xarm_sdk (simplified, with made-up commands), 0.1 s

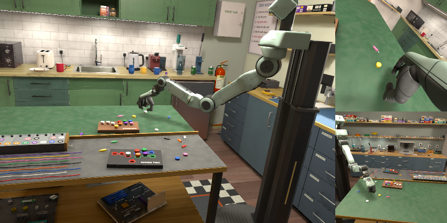R 749 -354 48, 0 0 -100, 85 -52 0, 18, tips 22 30 129, 23 82 131, 8 52 89, -14 48 80. Base. Camera 613 1391 630, -1 -95 -31, -100 -1 7
arm.set_servo_cartesian([749.2, -354.1, 47.9, 180.0, -0.1, 58.6])
arm.set_gripper_position(130)
arm.move_thumb(22.1, 30.5, 129.1)
arm.move_index(22.7, 81.8, 130.6)
arm.move_middle(8.3, 52.5, 89.2)
arm.move_ring(-13.6, 48.5, 79.9)
base.move(0.0, 0.0, 0.0)

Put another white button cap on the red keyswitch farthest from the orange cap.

arm.set_servo_cartesian([752.0, -405.4, 47.9, 179.5, 0.0, 57.6])
arm.set_gripper_position(132)
arm.move_thumb(22.1, 30.7, 128.9)
arm.move_index(22.4, 81.8, 130.6)
arm.move_middle(8.3, 52.5, 89.3)
arm.move_ring(-13.6, 48.5, 80.0)
